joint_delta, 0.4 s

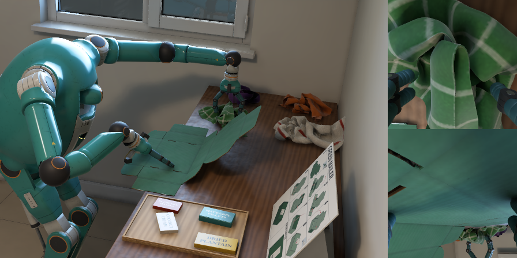R joints 51 57 -47 132 -139 50 117, 433 -37 838, 43 64 -63, -81 58 4, 126, tips 0 -76 145, 12 74 147, -12 74 147. L joints 86 62 -51 55 -100 93 10, 620 414 878, 1 -1 -100, 100 1 1, 87, tips 0 53 145, 12 -51 147, -12 -52 147. Torso joints 425. Base. Camera 914 -1797 1787, -18 89 -41, 97 23 7

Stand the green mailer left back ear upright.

R501501493483527484490491t500507503i500499501m500500500 L560514513527523577559501t500500501i500500500m500500500
